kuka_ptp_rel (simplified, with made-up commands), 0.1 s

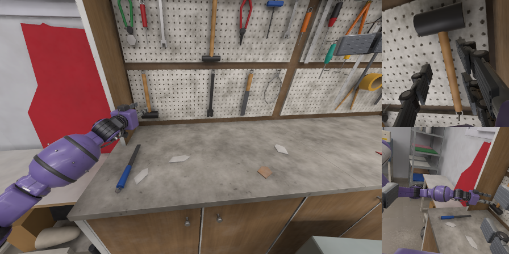R joints 46 71 61 131 -45 73 11, 288 -189 455, 34 94 -7, 94 -35 0, 128. L joints 65 54 -25 93 -164 31 -134, 845 194 169, 97 -24 -6, 24 97 -1, 45. Torso joints 457. Camera 180 -9 415, 87 -9 -48, -10 -99 0

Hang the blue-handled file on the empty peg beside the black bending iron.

; hold
